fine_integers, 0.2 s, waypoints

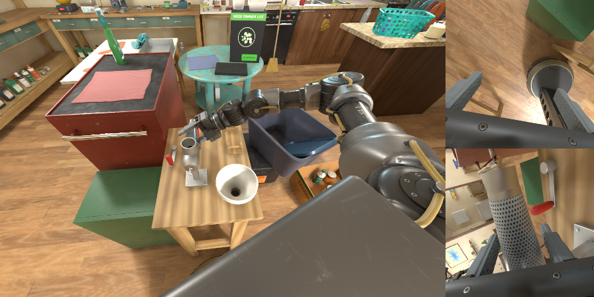R 570 -126 152, 27 85 -45, -18 -42 -89, 62. L 384 463 353, 0 0 -100, 0 -100 0, 110. Base. Head -28 50. Camera 118 -37 607, 57 -31 -76, -48 -88 0
57016,-12552,15176,-20123,3574,-1643,6156,38390,46269,35267,31400,-1,8,11000,0,0,0,-4950,8646

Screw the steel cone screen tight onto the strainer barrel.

57014,-12479,16027,-15567,2960,-2844,6156,38435,46260,35261,31416,0,2,11000,1,0,-3,-4943,8647
